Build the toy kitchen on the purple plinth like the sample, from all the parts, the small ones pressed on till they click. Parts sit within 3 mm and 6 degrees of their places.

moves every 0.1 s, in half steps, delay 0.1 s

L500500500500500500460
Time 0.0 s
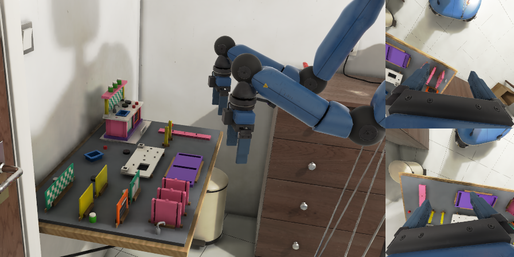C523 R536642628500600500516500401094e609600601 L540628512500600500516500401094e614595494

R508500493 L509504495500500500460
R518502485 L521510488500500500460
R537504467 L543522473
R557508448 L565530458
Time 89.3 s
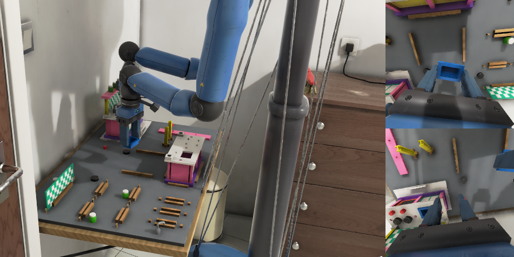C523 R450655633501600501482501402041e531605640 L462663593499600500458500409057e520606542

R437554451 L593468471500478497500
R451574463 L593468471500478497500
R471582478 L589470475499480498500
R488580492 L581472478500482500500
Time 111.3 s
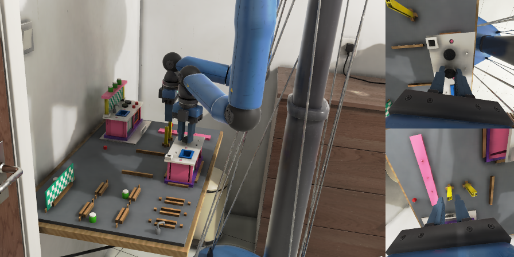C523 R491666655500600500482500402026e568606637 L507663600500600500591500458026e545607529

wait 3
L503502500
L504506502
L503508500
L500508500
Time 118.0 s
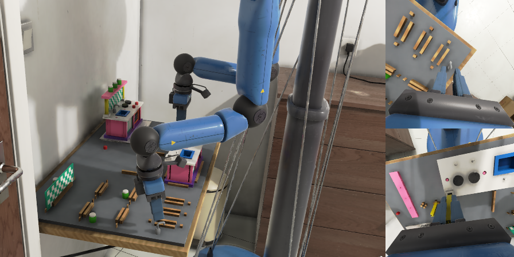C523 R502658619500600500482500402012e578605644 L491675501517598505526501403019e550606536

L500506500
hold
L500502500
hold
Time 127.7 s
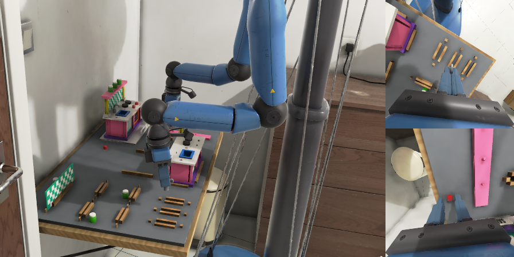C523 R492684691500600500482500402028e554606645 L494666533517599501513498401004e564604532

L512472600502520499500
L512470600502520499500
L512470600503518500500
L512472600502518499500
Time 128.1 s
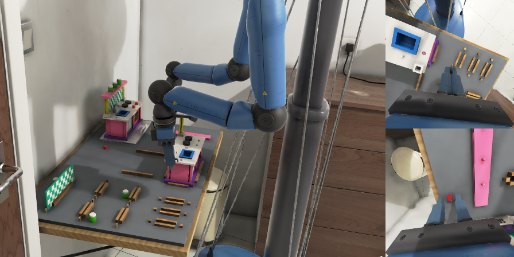C523 R492684691500600500482500402028e554606645 L497660555517599498499499400004e561605525

L510474599502518499500
L508484587502516499500
L508498572502514499500
L505514546
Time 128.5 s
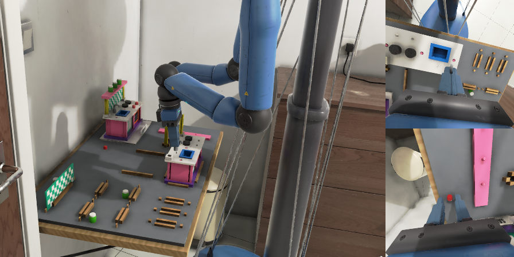C523 R492684691500600500482500402028e554606645 L499655573517599497487499401004e550606526

L501524520
L501520504
L500512500
L500506500
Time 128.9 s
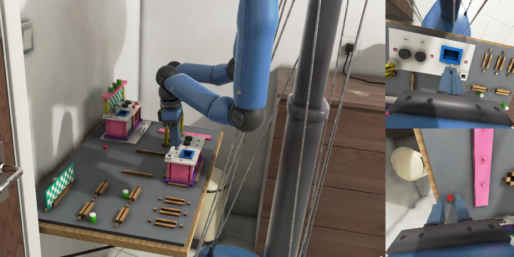C523 R492684691500600500482500402028e554606645 L500658581517598496482499402004e547606528

L500502500
hold
L500502500
hold
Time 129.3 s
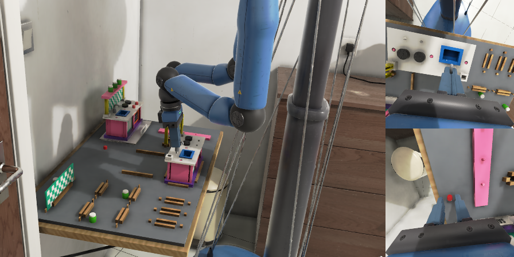C523 R492684691500600500482500402028e554606645 L500659581517599497482500402004e548606528

hold
hold
L500502503
L500504506
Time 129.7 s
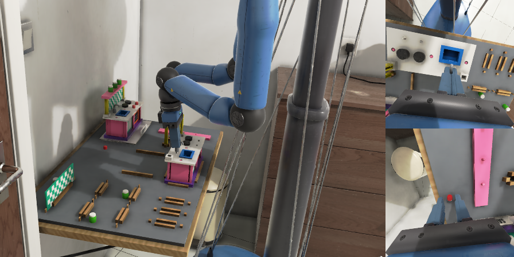C523 R492684691500600500482500402028e554606645 L500660581517599497482500402004e548606528

L501506504
L501506502
L500508500
L500510500
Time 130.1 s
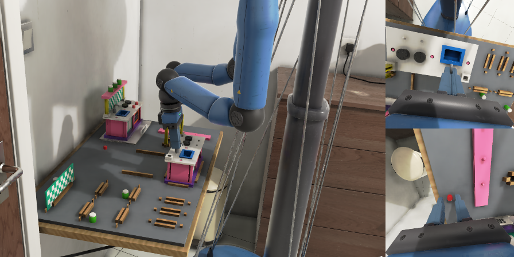C523 R492684691500600500482500402028e554606645 L500661582517599497482500402004e547606528

hold
hold
hold
L502512499
L502520496
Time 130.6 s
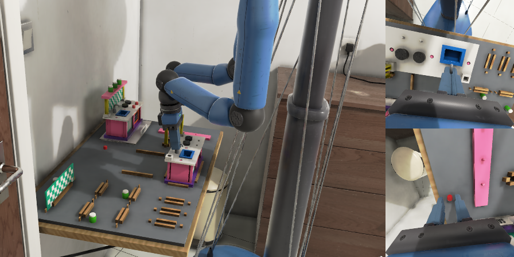C523 R492684691500600500482500402028e554606645 L500662582517599497482500402004e547606528

L502526496
L503532497
L505534496
L503532495
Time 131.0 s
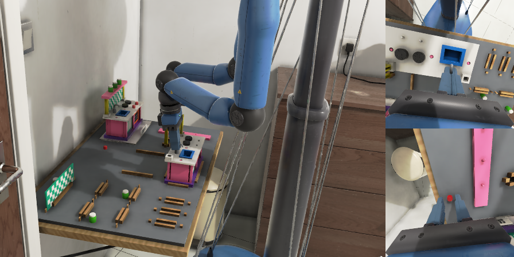C523 R492684691499600500482500402028e554606645 L500662582517598497482500402004e547606529

L502518496
L502504499
L502500499
hold
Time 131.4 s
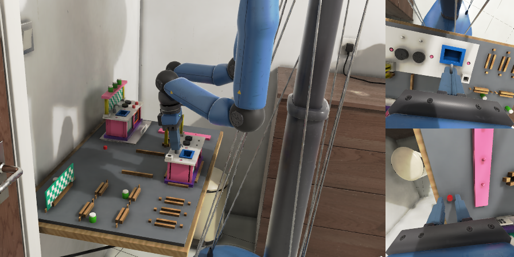C523 R492685691500600500482500402028e554606645 L500662582517598497482500402004e547607528

hold
hold
R500508500 L500500500500500500511
R500516500
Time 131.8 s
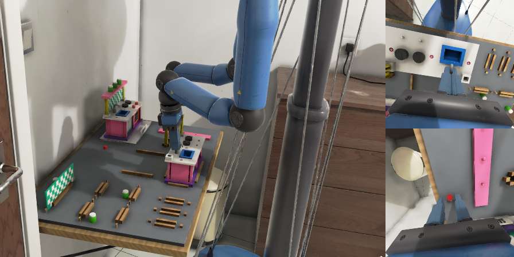C523 R492684691500600500482500402028e554606645 L500662582517599497482500402004e547606528

R498516501
R498514501
R500510500
hold
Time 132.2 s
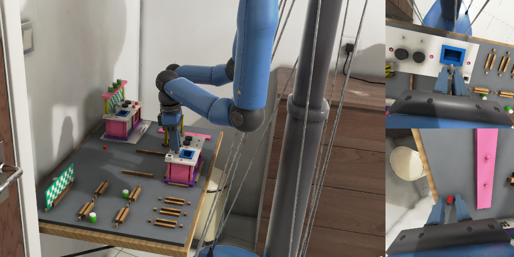C523 R491688691500600500482500402028e553606645 L500662582517598497482500402015e547606528

hold
R500498500500500500472
hold
hold
hold
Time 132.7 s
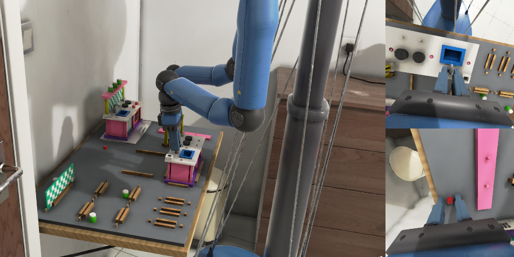C523 R491688691500600500482500402022e553606646 L500662582517599497482500402015e547606528

hold
hold
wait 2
R502486499 L500484500
R503468495 L500470500
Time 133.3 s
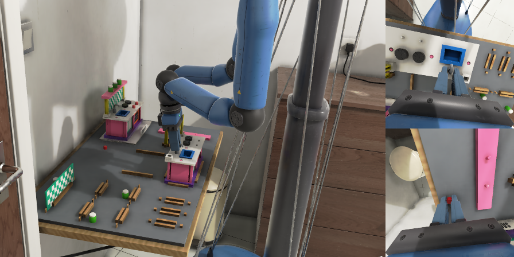C523 R491688691500600500482500402012e553606646 L500662582517598497482500402015e547606528

R511454473 L496466498
R517448449 L490472498
R525456424 L480486496
R529468407 L475500492
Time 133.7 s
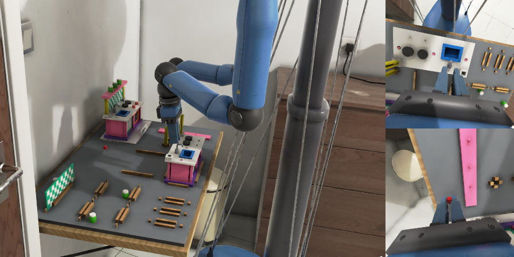C523 R494678683500600500482500402012e559606641 L498655582517599497482500402015e547606529

R532476402 L479504494
R534476401 L486502499
R532476402 L493500501
R532476402 L497500500
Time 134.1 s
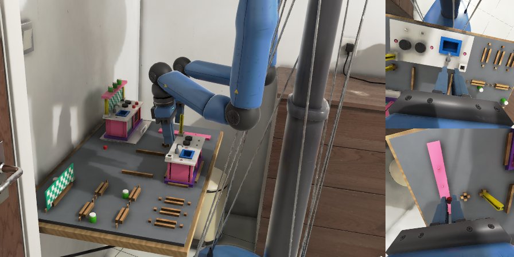C523 R501672662500600500482500402012e573606634 L494656581517598497482500402015e545607531

R532476402
R534476401
R534476401
R532476402
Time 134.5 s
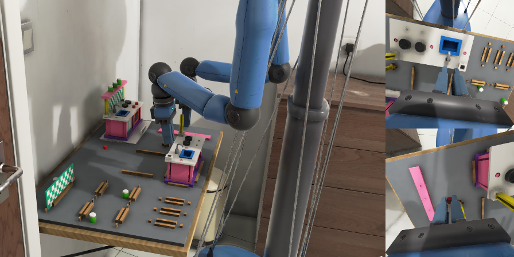C523 R508666641500600501482501402012e587603636 L494656581517599497482500402015e544607531

R532476402
R532476402
R529478407
R527482417
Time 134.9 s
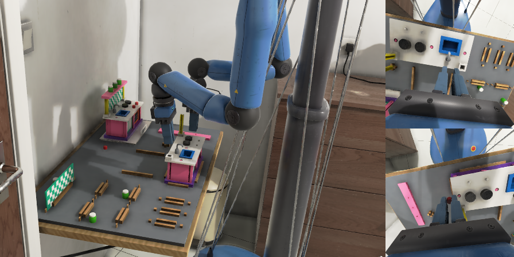C523 R515661620499600501482501402012e590602648 L494656581517599497482500402015e544607531

R519496439
R510512465
R505516485 L500500500
R502512496
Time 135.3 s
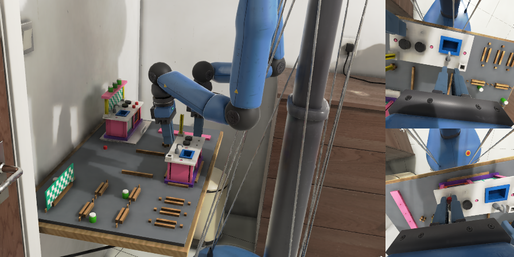C523 R518661609500600500482500402012e585602654 L494656581517599497482500402015e544607531

R502508499
R500504500
hold
hold
hold
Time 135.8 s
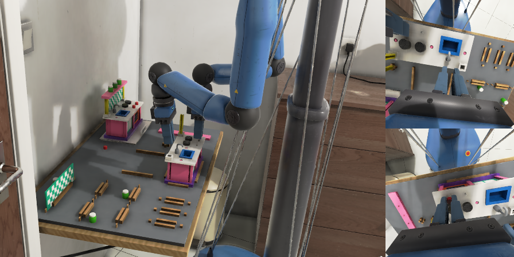C523 R518663609500600500482500402012e585602654 L494656581517599497482500402015e544607531

R500500500
L500500500
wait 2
R503502497
R503506497
R503508497
R502508499
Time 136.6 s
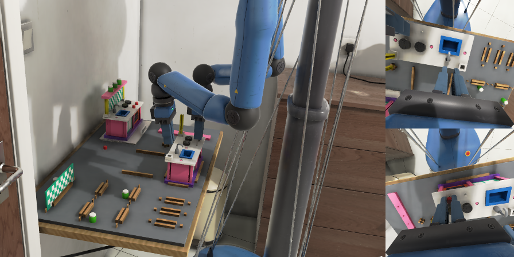C523 R519663608500600500482500402012e585602654 L494656581517599497482500402015e544607531

R501508502
R500508500
R500506500
hold
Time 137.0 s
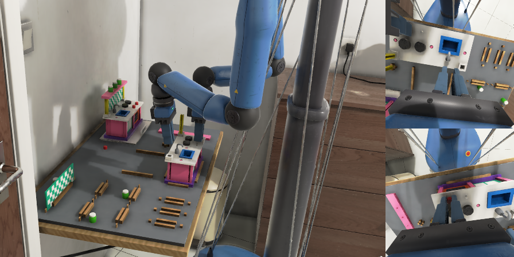C523 R519665608500600500482500402012e585602654 L494656581517599497482500402015e544607531

hold
R501510502
R501518502
R503526503
R503530503
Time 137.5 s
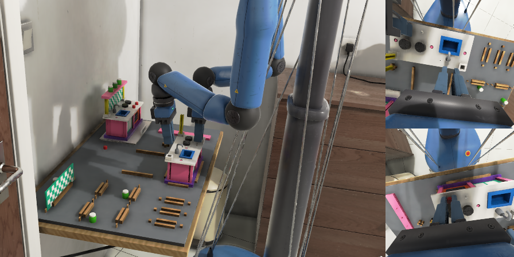C523 R519666608499600500482499402012e585602654 L494656581517599497482500402015e544606531

R504532505
R503526503
R501512502
R500502500
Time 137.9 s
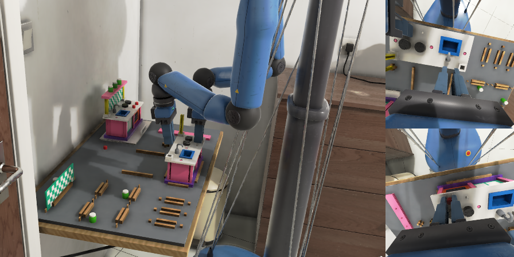C523 R519666608500600500482500402013e584602654 L494656581517599497482500402015e544606531

R500500500
hold
hold
hold
